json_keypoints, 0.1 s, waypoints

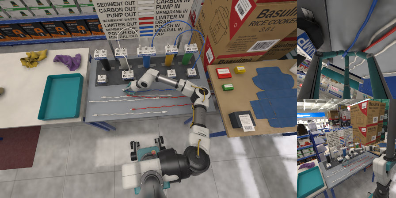R 624 108 787, 22 60 -77, -95 30 -4, 5, tips 0 -14 198, 4 5 196, -5 4 196. Base. Camera 158 -16 1738, 35 -5 -93, -16 -99 0
{"arm": {"points": [597.6, 36.9, 879.6, 635.6, 104.6, 787.1, 611.5, 112.1, 786.2], "thumb": [0.0, -14.2, 198.0], "index": [3.9, 4.9, 196.3], "middle": [-5.1, 4.4, 196.3]}, "base": [0.0, 0.0, 0.000]}

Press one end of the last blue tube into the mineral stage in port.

{"arm": {"points": [588.0, 19.4, 973.7, 652.7, 73.2, 884.5, 604.5, 81.0, 868.9], "thumb": [0.0, 17.6, 184.1], "index": [-8.8, -21.8, 185.2], "middle": [12.0, -19.8, 184.2]}, "base": [0.1, -0.5, 0.000]}
